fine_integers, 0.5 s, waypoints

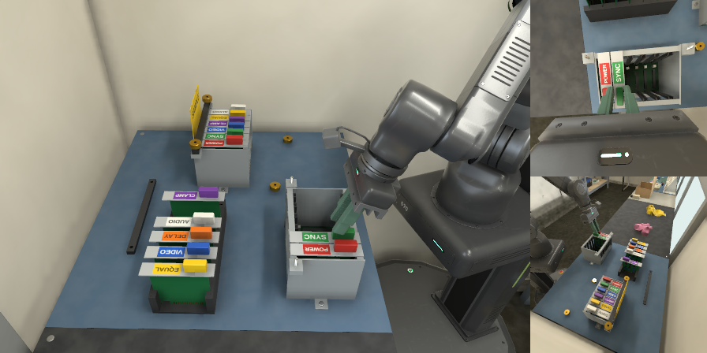R 442 72 161, 32 -10 -94, -33 -94 -1, 18. Camera 713 471 650, -25 -72 -64, -95 32 1
44174,7177,16051,30044,-5078,5255,1799

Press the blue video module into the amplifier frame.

63582,2933,17804,30011,-5081,5254,2797
